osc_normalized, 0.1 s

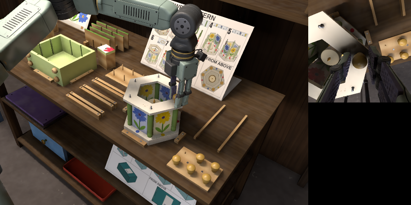R 533 -448 164, 0 0 -100, -68 -73 0, 32. Camera -140 -526 701, 75 17 -64, 25 -97 4

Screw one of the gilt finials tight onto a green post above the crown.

[-0.004, 0.000, 0.005, -0.001, 0.004, 0.350, 0.46]
